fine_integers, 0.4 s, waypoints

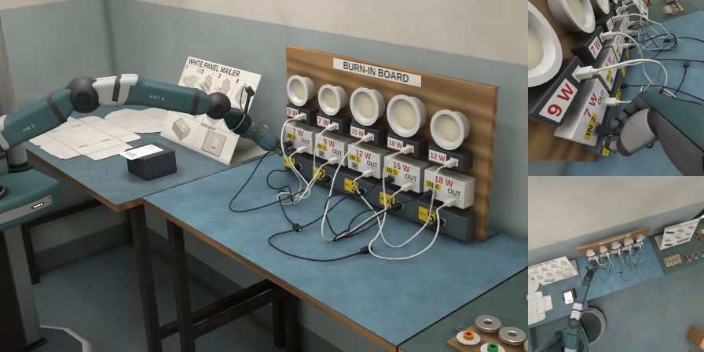R 522 702 110, -14 84 -53, 90 -12 -42, 11, tips 15 29 125, 15 65 126, 7 44 74. Base. Camera 1855 -698 802, -66 65 -38, 72 69 -5
52191,70244,11002,-17866,-12401,-5113,1056,1522,2893,12468,1486,6501,12584,657,4397,7382,0,0,0

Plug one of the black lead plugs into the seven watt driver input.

52129,69766,10971,-17915,-12339,-5146,1086,1566,2821,12493,1460,6478,12580,654,4392,7388,0,0,1
